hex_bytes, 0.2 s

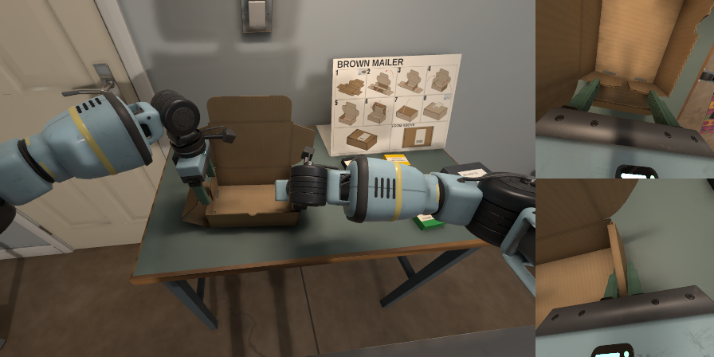R 71 479 393, -2 81 59, 100 0 3, 9. L -152 424 371, 10 99 0, 4 -1 -100, 83. Base. Head -6 47. Camera 505, 0 73 68, 100 0 0

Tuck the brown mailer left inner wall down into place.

8337E37B1800800800EEE80680582F81A7ED801465800800800800800
